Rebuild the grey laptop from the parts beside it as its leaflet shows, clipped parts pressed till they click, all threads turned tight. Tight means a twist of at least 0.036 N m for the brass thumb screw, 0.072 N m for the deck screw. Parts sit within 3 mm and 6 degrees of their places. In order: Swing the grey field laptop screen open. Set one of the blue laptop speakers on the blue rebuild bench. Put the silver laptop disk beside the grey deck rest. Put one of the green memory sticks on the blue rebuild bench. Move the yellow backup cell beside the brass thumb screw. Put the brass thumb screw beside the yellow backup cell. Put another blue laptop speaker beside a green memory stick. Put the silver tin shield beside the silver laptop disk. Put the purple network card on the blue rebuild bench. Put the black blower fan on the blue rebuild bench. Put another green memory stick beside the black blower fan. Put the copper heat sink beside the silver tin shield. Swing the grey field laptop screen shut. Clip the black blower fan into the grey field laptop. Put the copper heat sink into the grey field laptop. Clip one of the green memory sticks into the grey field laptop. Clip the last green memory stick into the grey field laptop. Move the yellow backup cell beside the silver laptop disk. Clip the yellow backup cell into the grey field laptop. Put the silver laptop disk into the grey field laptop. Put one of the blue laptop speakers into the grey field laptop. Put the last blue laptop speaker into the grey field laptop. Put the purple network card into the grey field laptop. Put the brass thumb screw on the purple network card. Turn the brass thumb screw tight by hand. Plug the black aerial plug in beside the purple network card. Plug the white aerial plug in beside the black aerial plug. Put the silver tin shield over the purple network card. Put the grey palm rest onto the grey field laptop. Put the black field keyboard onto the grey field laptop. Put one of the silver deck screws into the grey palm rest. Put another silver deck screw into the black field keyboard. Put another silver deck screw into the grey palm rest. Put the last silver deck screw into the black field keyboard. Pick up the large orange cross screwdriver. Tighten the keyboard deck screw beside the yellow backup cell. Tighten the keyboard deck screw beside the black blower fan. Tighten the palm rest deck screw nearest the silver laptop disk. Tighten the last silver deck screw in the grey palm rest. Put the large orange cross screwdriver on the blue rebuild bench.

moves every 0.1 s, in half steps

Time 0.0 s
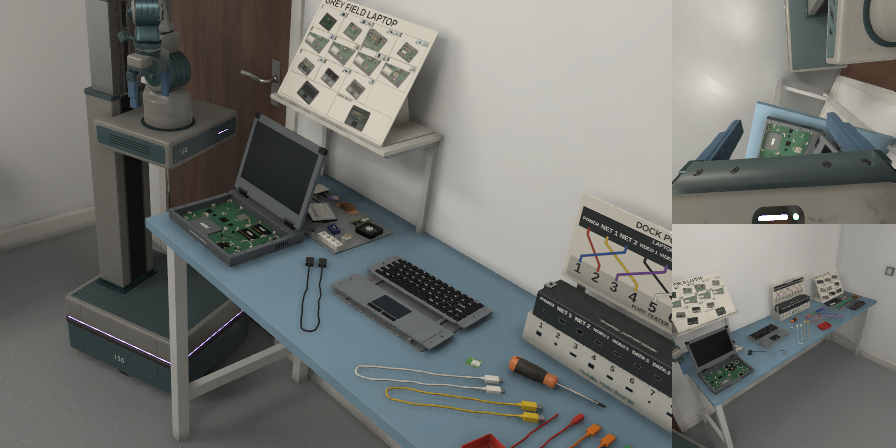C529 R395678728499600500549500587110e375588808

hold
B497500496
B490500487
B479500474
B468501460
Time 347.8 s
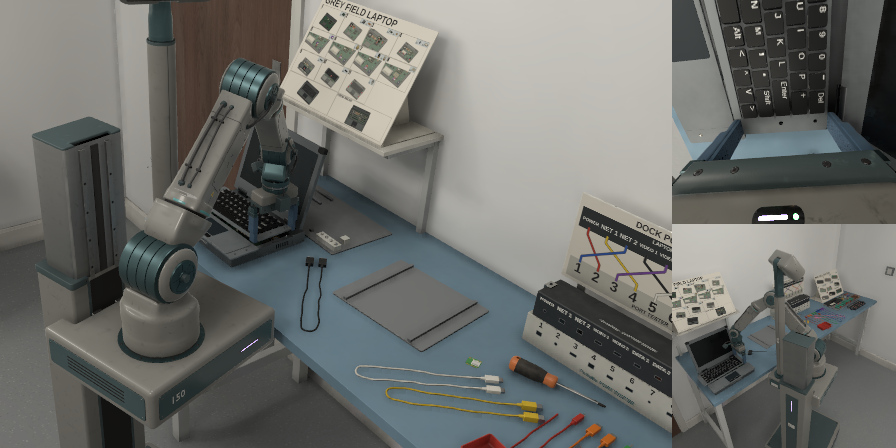C529 R485739667500600499576500565108e472620604

R501500494
R503500490497500501500
R505500487
R505502487497500501500
R505502487497500501500
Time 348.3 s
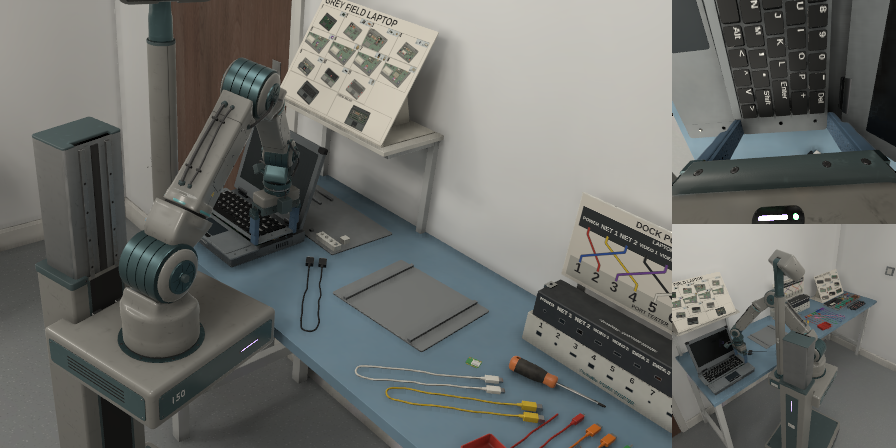C529 R486739665499600499576501565108e472619603

R504502489
R505500491497500501500
hold
hold
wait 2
R500498500498498499500
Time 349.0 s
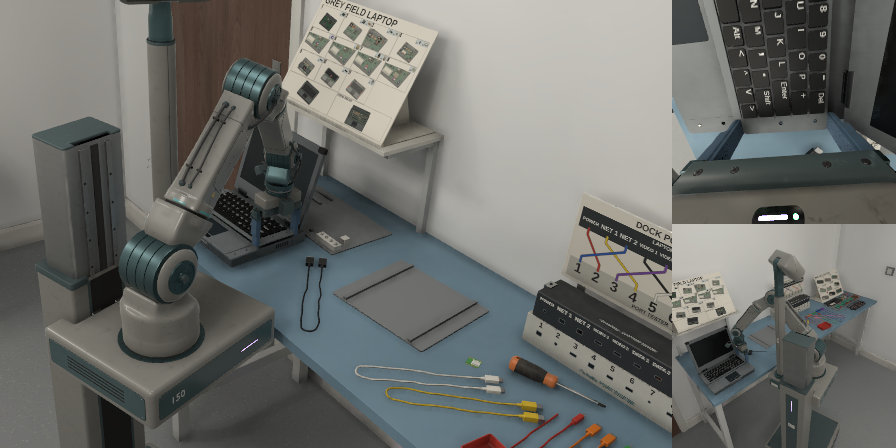C529 R486739663499600498576503565108e473619602

hold
hold
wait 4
R498500499500498500500
hold
R500500500500498500500
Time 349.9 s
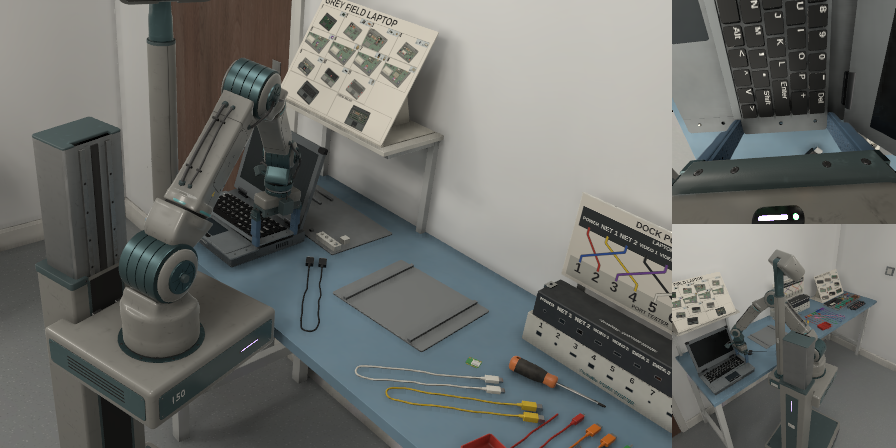C529 R486739663499600497576502566108e473619603

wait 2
R499498497500500500500
hold
R500498500500502500500
R499498502
hold
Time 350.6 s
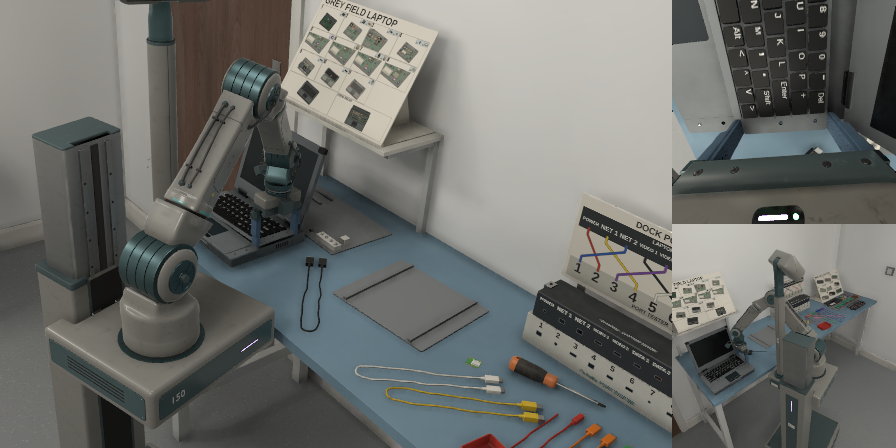C529 R486739663499600497576502565108e473619603

R496500503
hold
hold
R499498502500500500500
hold
R500498500500498500500
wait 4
R500500500501500503500
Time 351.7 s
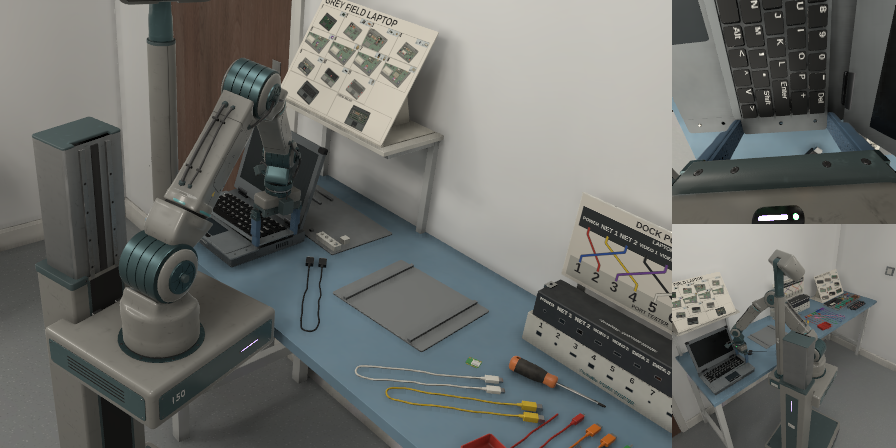C529 R486739663499600497576503565108e473619603

hold
R500498500500500500500
hold
hold
hold
R498500499
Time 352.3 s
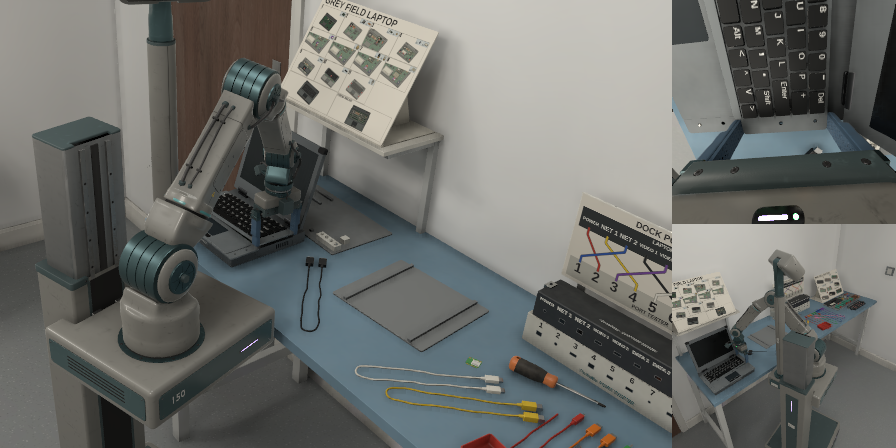C529 R486739663499600497576503565108e473620603

R499500497500498500500
hold
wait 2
R500500496
R500500496499500502500
hold
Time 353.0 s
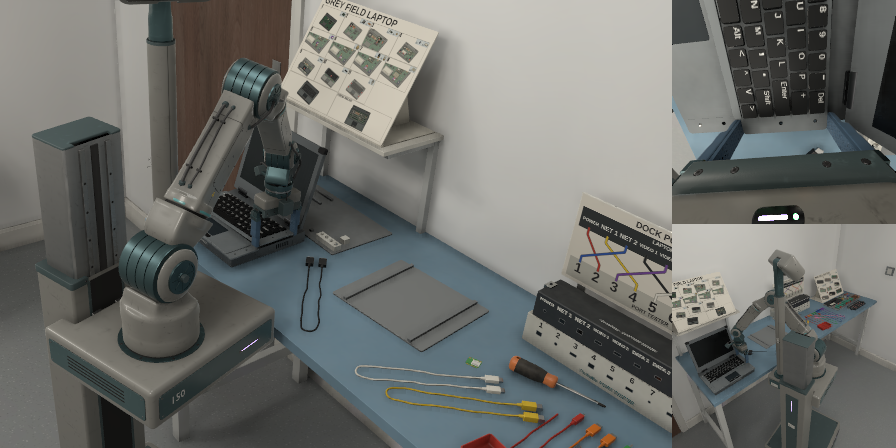C529 R486739663498600497576503565108e473619603

R501498498500502500500
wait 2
R502498501500504500500
R499498502
hold
R499500502500502500500
R498498503
R498498503500500500500
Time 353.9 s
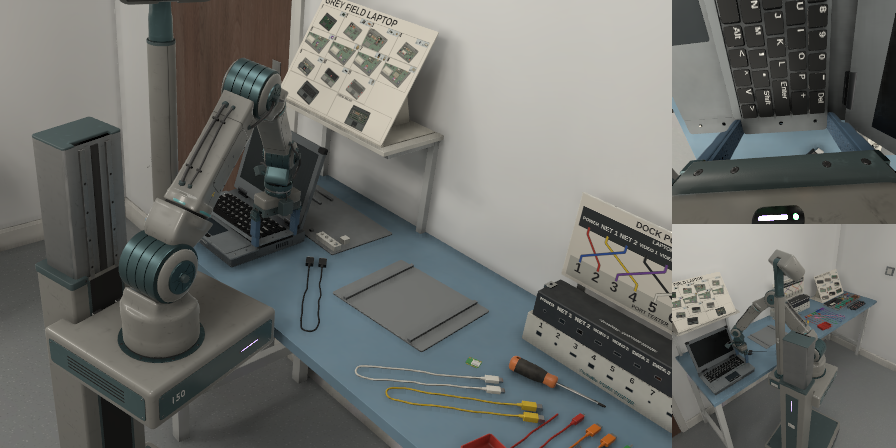C529 R486739663499600497576503565108e473619603

hold
R499500502500498500500
R500500500
R499500497
R499500497500498500500
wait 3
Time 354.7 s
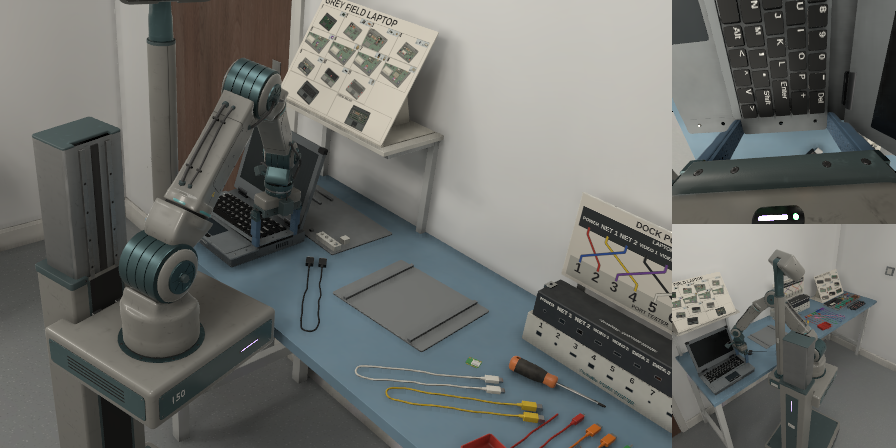C529 R486739663499600498576502565108e473619603

R498498499500500500500
hold
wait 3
R500498500499502502500
hold
R499498502500504500500
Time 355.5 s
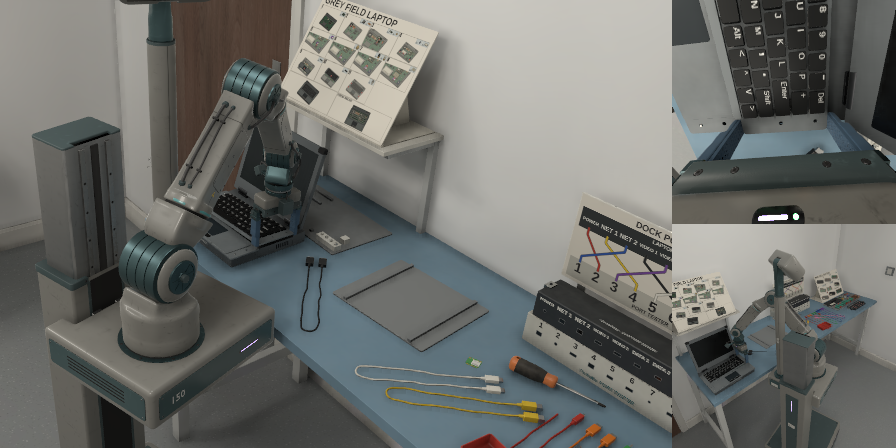C529 R486739663498600497576503565108e473620603

hold
hold
R502500501
R503500499502502501500
hold
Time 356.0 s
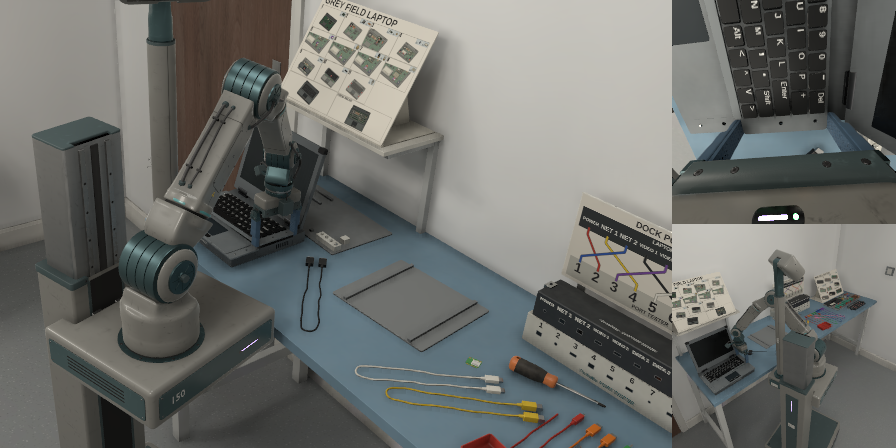C529 R486739663498600498576503565108e473619603

R502498497500500500500
hold
R502498497500498500500
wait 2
R501498498499496502500
hold
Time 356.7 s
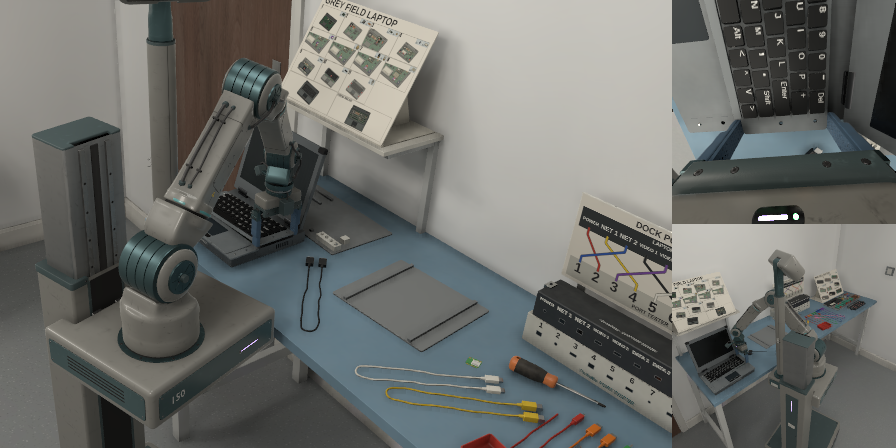C529 R487739663498600498575503566108e473619603

R498500499
hold
R496498500
R495498502500498500500
R495498502500500500500
R496500503
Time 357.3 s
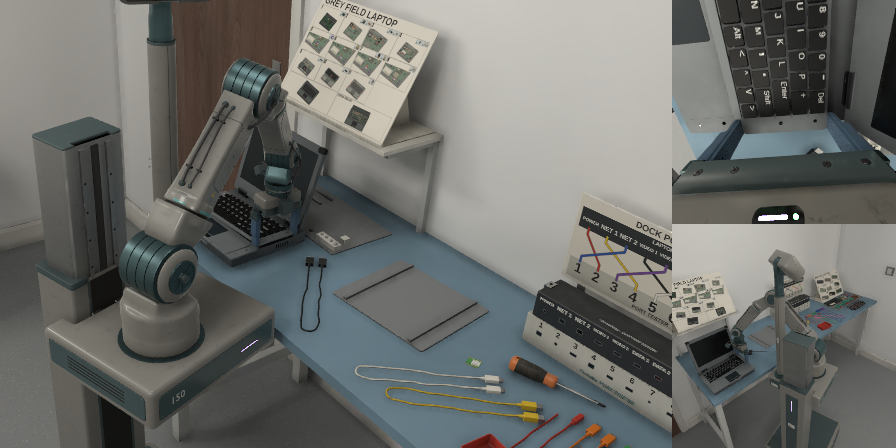C529 R486739663498600498576503565108e473619603

hold
R498498503500502500500
R496498503
R499498502500504500500
R499500502
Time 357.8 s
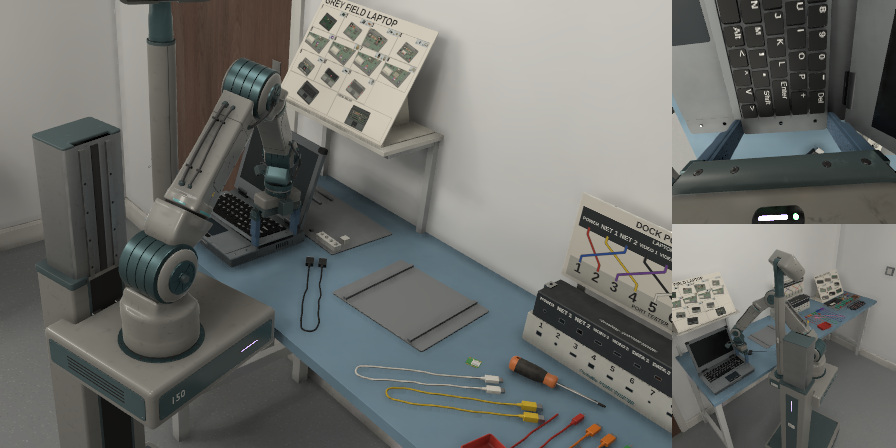C529 R486739663498600497576503565108e473619603

R499500502500504500500
hold
R501498503500502500500
hold
R501498503500500500500
hold
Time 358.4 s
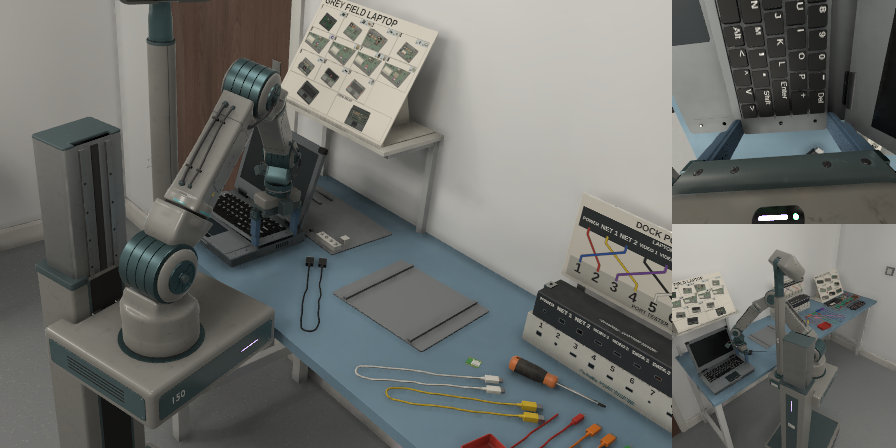C529 R486739663498600498576503565108e473619603

R500500500
hold
R500498500500500500500
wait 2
R502502501
R502504501
R500504500500500500500
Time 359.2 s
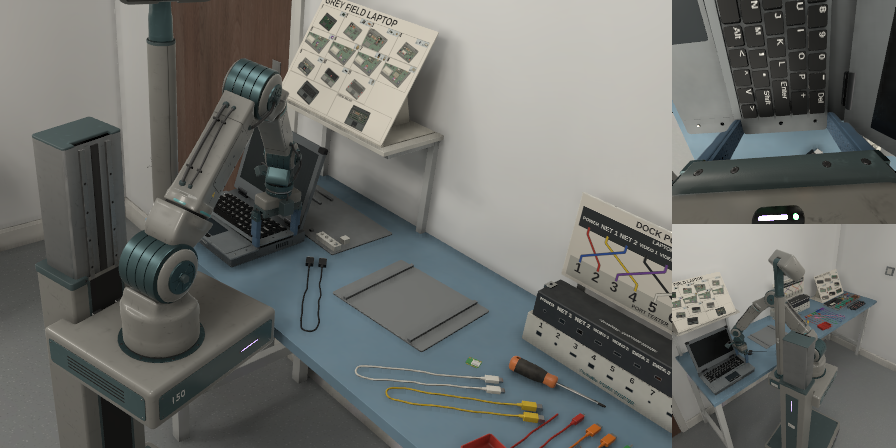C529 R486740663498600498576503565108e473620603

R500502500500500500508
hold
R500500500498500499510
hold
R498500499500500500500
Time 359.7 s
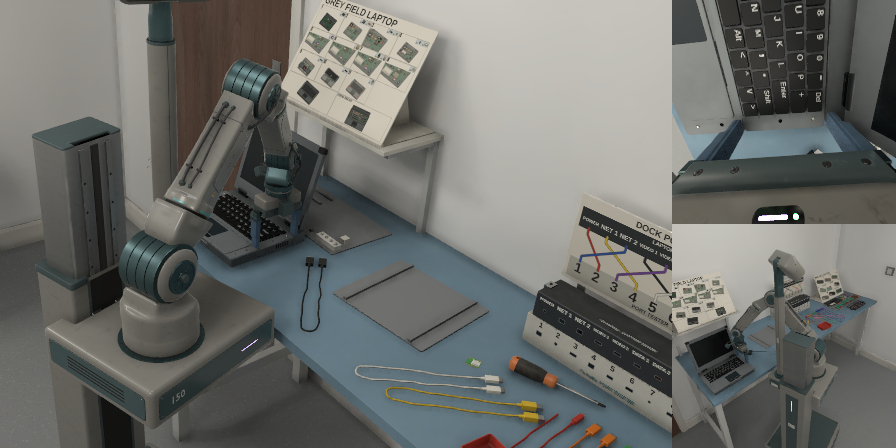C529 R486740664499600498576502565110e473620603

R501494498
R501486498
R500472500
R498458499
R498456499
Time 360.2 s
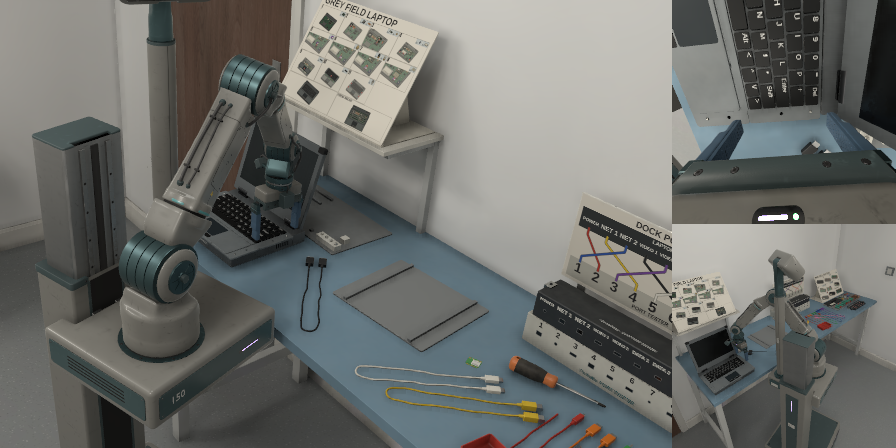C529 R486733663499600498576502565110e472617600

R500466500
R500482500
hold
hold
hold
R507498495500504500460
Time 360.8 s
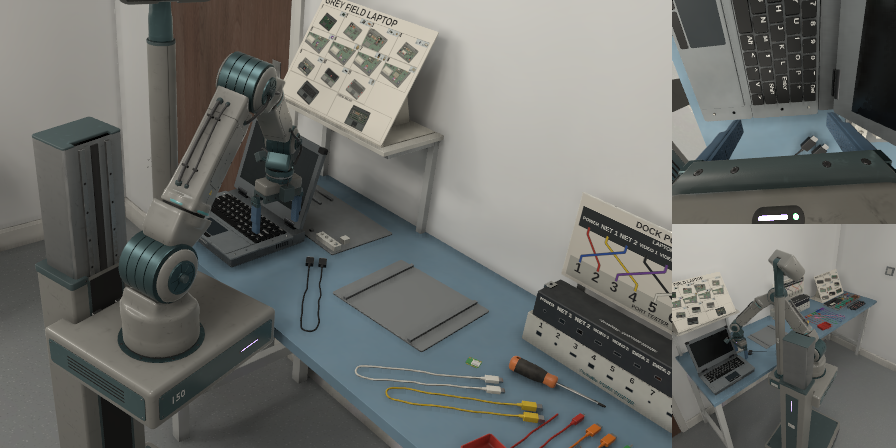C529 R486730663499600498576502565110e471615598

R516494488500508500460
R527490476498512499460
R538486469498516499460
R546484466497520501468
R551484467497522501500
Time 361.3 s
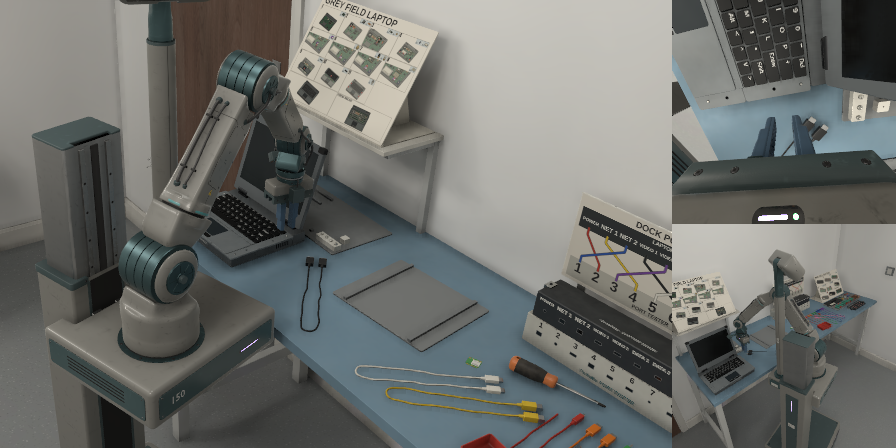C529 R494727657498600497583503555020e472613594

R555488476497524501500
R558492487496522503500
R562498496494522503500
R564500501493520505500
R563500503493520505500
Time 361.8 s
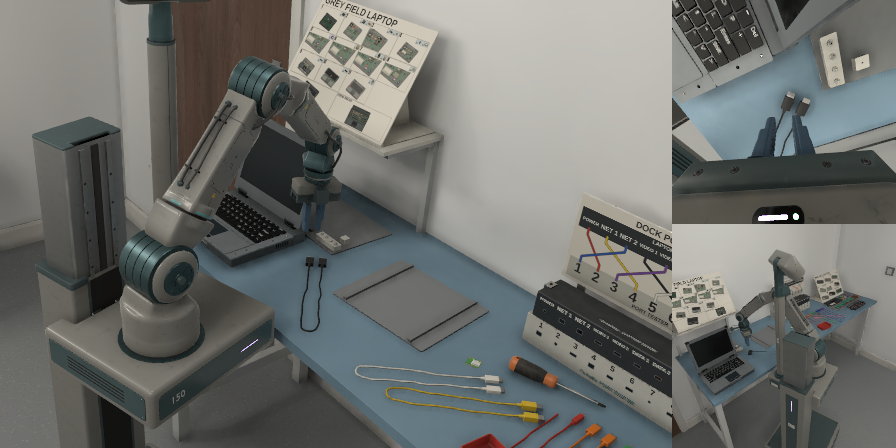C529 R510725654495600493593507537020e478616594

R564500501494522503500
R562500505494520503500
R558502507496516503500
R543510517500508500500
R526516531505498496500
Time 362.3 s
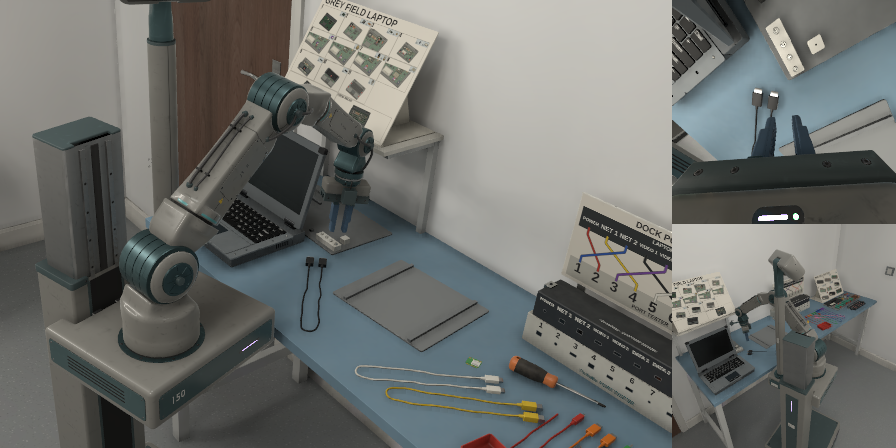C529 R525726656491599490597511522020e486625599

R507524545508488493500
R497530551512480491500
R491534548512478491500
R494534540509482492500e506518515
R497528526506490494500
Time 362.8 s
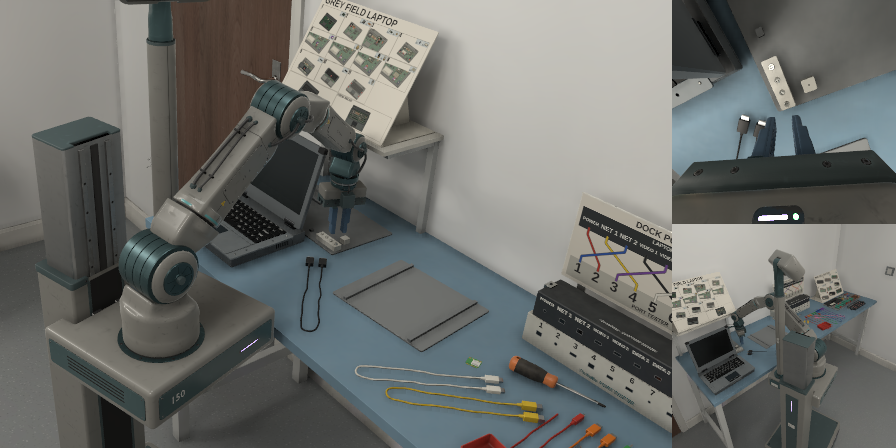C529 R525734668499600498593502537020e487631604

R498520512504496497500
R498510503
hold
hold
hold
hold
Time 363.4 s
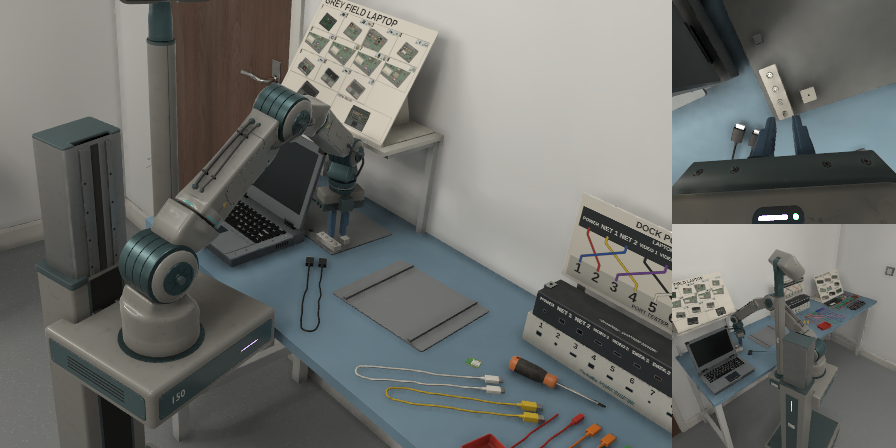C529 R525737670500600499592501539020e488632605

hold
R499490502506506501500
R500482504514514503500
R501484507530526508500
R501494510542536510500
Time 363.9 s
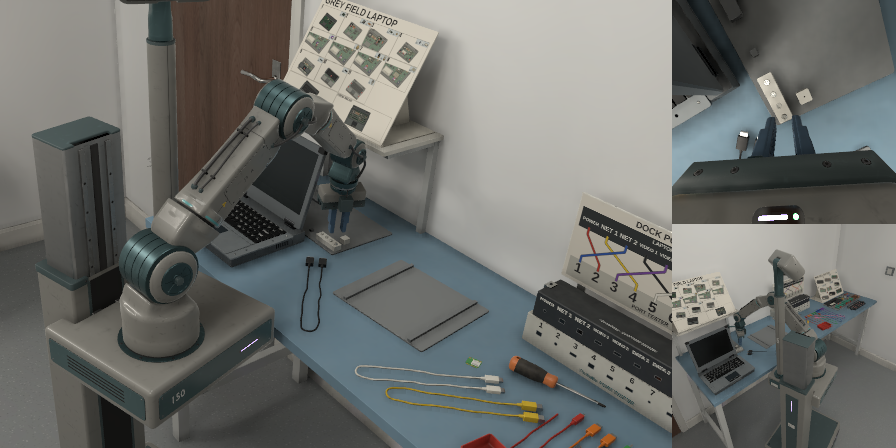C529 R525735671497599515597499526020e489628600

R502502508536530509500
R500510504522518506500
R499510502510508503500
R500504500503502502500
hold
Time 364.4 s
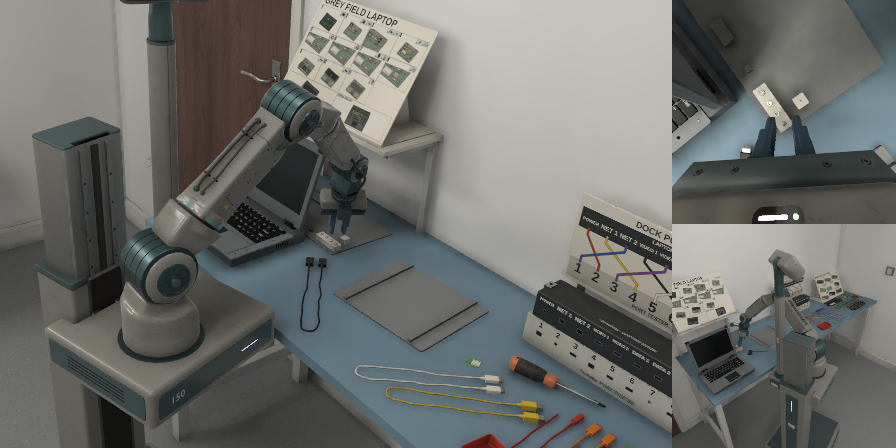C529 R525736672496595530599500514020e493626594

hold
R500510500500500500495
R498522499
R498530499
R499530502
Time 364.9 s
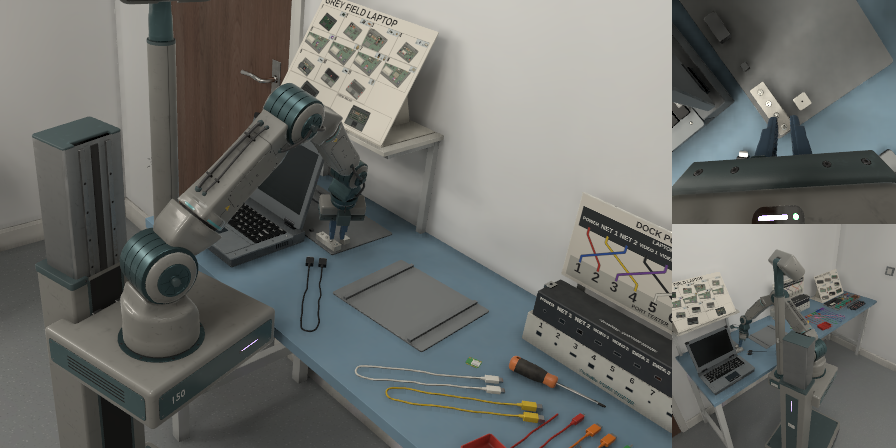C529 R525741672496595530599500514015e494628595

R500524500
R500514500
hold
R498502499
R498500499500500500485
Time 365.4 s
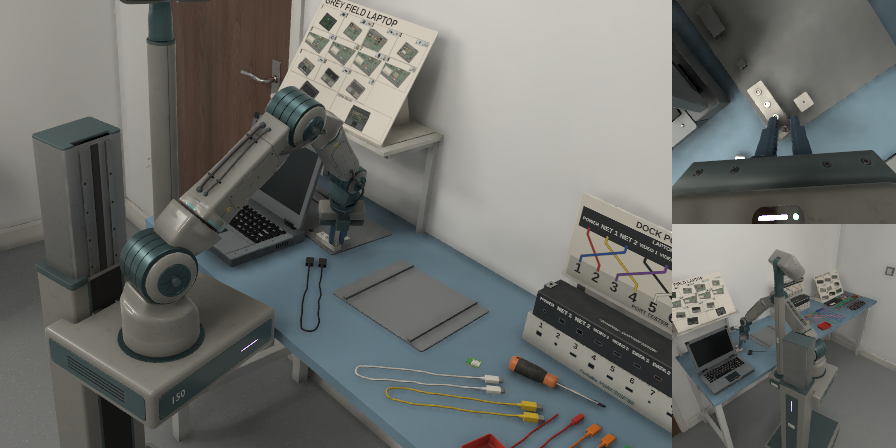C529 R525744672496595530599500514015e495630596

hold
R500500500
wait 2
R500494500
R500486500
R500472500
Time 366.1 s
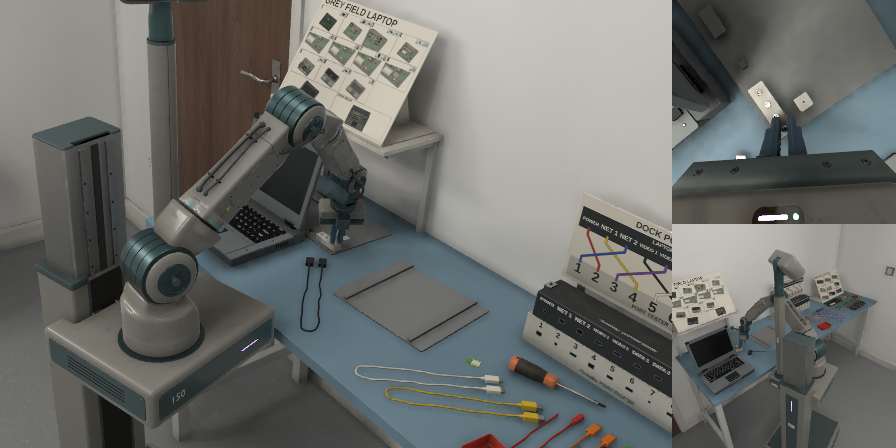C529 R525742672496595530599500514008e494629596

R498462499
R494458494500498500500
R486460488498496499500
R478466483498496499500
R469472478499494497500
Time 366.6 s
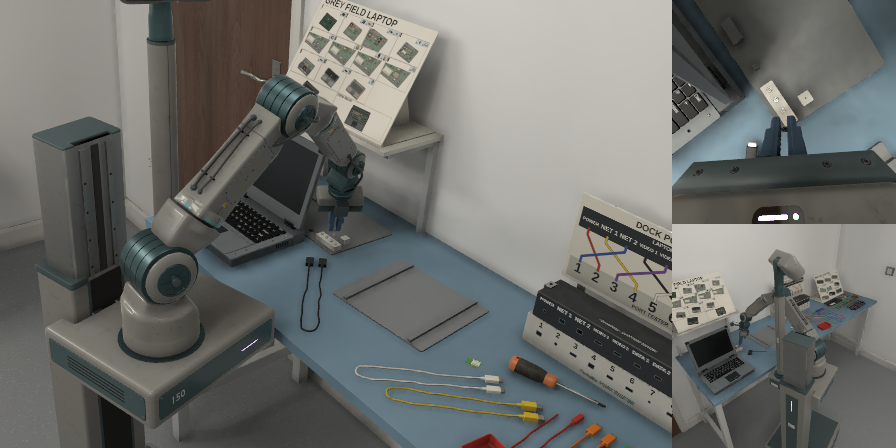C529 R522732670496596529599499516008e490623592

R464478475497492496500
R460480477497492498500
R458486488498492499500
R456492501500492500500
R455498511500490500500
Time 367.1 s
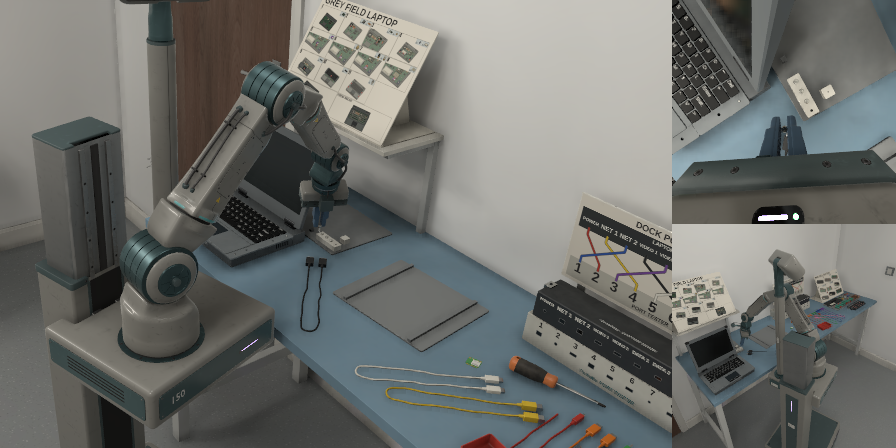C529 R512728666496596528597498523008e484616589

R452502516500490500500
R452502519499490502500
R452502521499490502500
R452504521500490500500e491504511
R450504520500490500500
